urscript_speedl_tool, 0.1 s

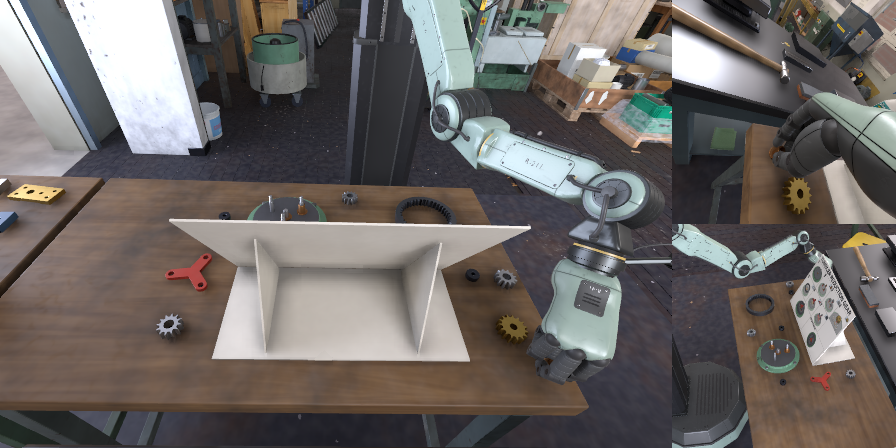R 359 482 220, 0 100 0, -47 0 -88, 6, tips 20 42 148, 31 67 150, 8 66 149, -14 48 75. Base. Camera 511, 2 68 74, 100 -4 0

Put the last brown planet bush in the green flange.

speedl(in_tool([-0.001, -0.001, -0.092, 0.00, 0.00, 0.00]), a=5)
rq_move(255)
set_thumb([0.000, 0.000, 0.000])
set_index([0.004, -0.007, -0.010])
set_middle([0.000, 0.000, 0.000])
set_ring([0.000, 0.000, 0.000])
set_base([0.000, 0.000, 0.00])
